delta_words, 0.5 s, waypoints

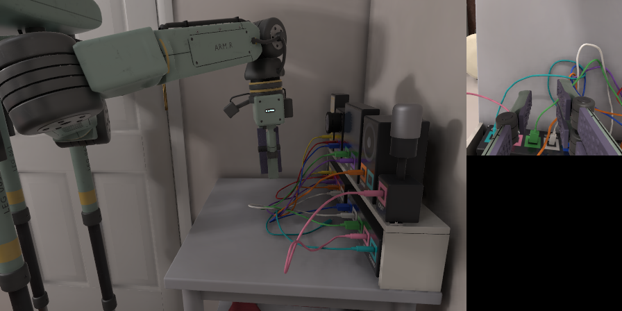R 71 183 583, 6 100 0, -1 0 100, 27. Base. Camera 350, -1 26 97, 100 4 0

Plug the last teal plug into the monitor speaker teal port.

R left 19 down 82 away 2 ccw 5 tipleft 3 B500500500
